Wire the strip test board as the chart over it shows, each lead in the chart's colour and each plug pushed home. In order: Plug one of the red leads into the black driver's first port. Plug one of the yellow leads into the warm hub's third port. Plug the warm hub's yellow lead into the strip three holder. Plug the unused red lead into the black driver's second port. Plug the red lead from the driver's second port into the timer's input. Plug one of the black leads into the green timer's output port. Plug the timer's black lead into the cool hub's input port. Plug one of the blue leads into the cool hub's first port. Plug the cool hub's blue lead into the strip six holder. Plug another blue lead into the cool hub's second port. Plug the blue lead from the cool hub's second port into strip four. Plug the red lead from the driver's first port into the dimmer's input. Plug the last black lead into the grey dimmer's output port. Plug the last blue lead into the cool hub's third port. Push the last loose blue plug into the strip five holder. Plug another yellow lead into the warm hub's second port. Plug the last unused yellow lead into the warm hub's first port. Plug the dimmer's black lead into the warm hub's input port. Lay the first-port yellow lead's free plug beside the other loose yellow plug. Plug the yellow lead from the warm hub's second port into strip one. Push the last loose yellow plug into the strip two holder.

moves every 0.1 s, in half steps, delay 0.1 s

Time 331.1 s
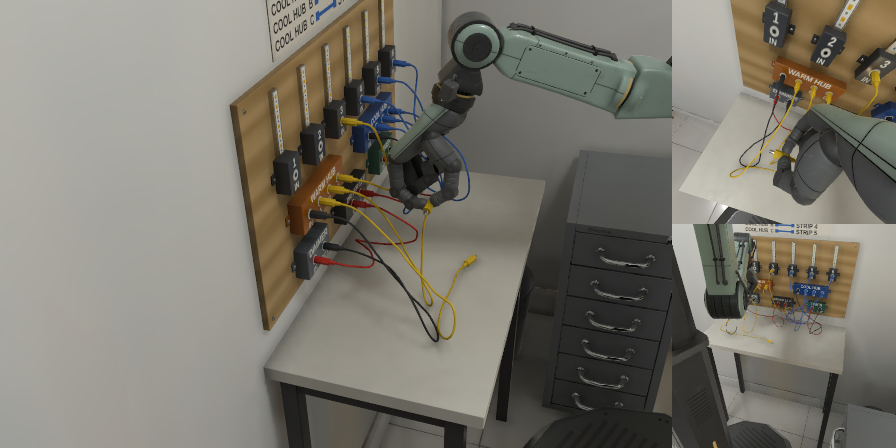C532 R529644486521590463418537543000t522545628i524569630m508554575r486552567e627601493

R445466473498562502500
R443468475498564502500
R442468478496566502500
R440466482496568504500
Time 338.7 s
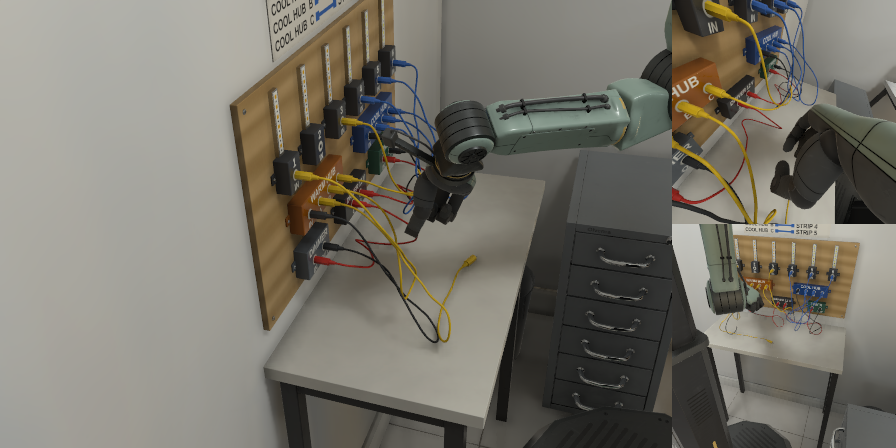C532 R525664500465594498536515592007t522537629i524575630m508552589r487549579e620601491

R544584538511498485500t500501500i500499500
R538574534509498485500t500505500i500496501
R529564529509500487500
R518548520507500489500i500495500
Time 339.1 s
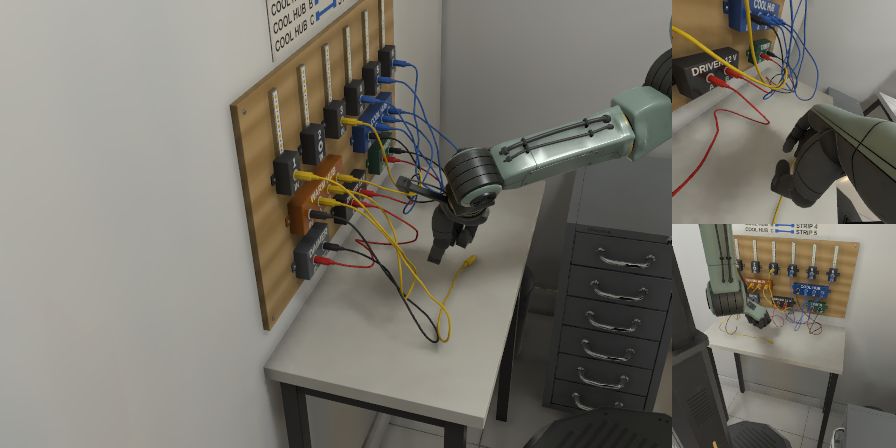C532 R535682508476597505535504594004t522540629i524573631m508552589r487549579e623601492

R511532511503500492500t500502500i501494500
R505514506502500496500t500502500i501494500
Rt500503500i501495500
Rt500504500i501495500
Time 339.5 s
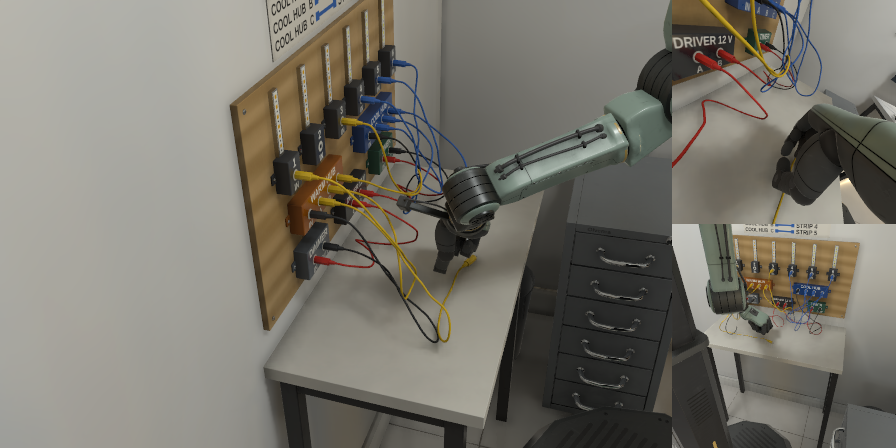C532 R537688511481598508535500594000t522543629i525566631m508552589r487549579e620601491

Rt500504500
R500502500t500504500
R500514500t500505499i500499499
R500528500t500505497i500495497m500500499r500500499
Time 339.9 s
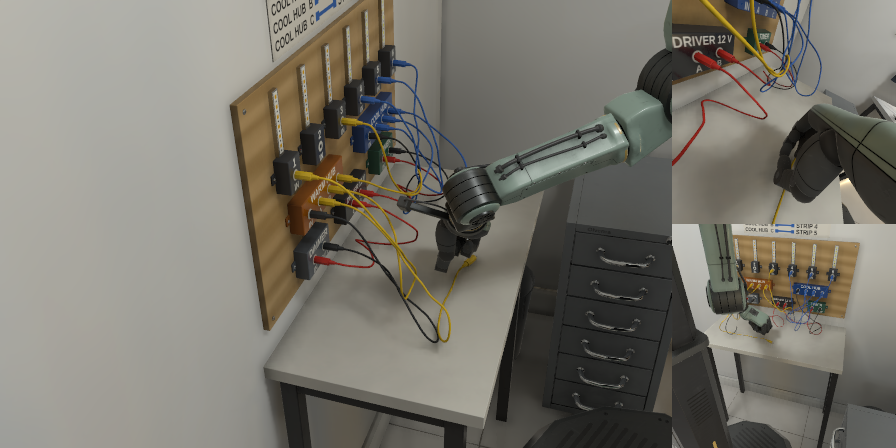C532 R537689511481598508535500594000t522547629i526563632m508552589r487549579e620601491

R500532500t500501498i500497498m500500496r500500496
R500528500
R502522498t501501499m500500496r500500496
R506514497m500500497r500501497
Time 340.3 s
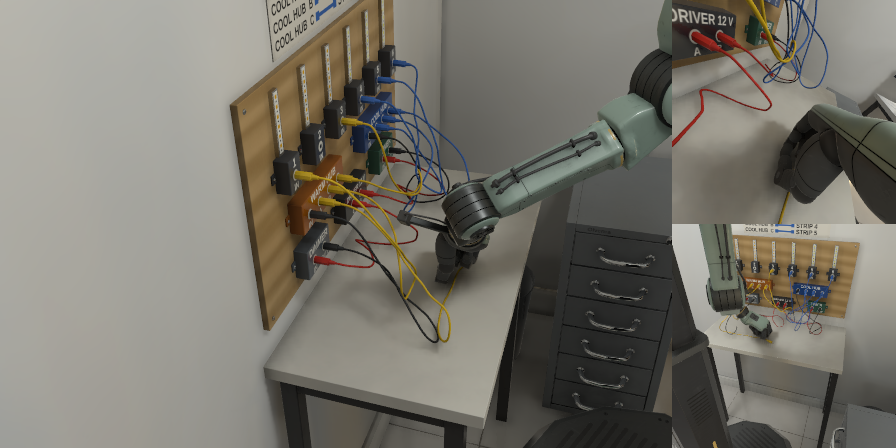C532 R537695511481598508535499594000t522547628i525562631m508552586r487549575e617601491

R516506494m500500497
R525502491
R533502489
R537500486i500497498
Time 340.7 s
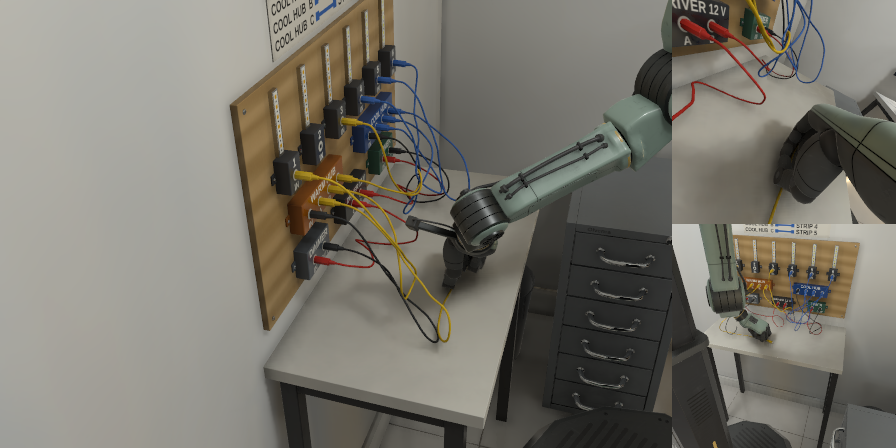C532 R541697509481598508535500594000t522547628i525562631m508552582r487550573e619601491

R541500486t501509496i502490495
R541502486t502517491i503484490m500500499r500500499
R543502486t503520488i504481487m500501497r500501497
R543500486t503521488i503481486m500500496
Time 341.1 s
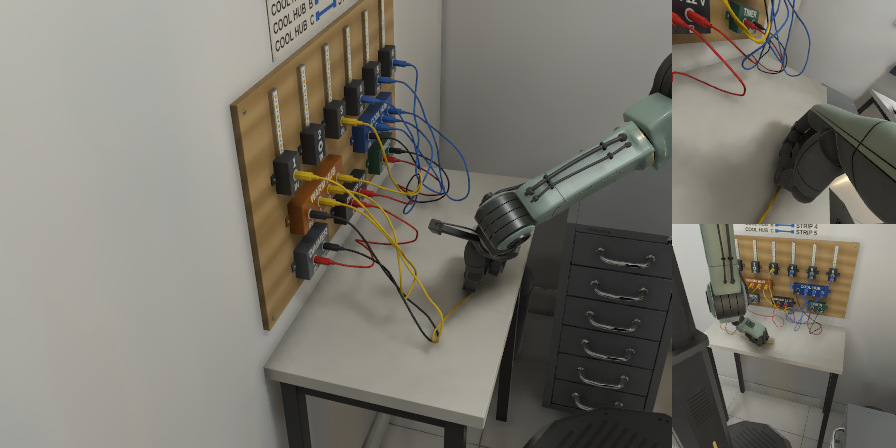C532 R550697506480598508535499594000t522548628i526561631m508552582r487550572e626601493

R539500486t504520488r500501497
R535500488m500501497r500501497
R529500489i504481486
R523500492m500501498
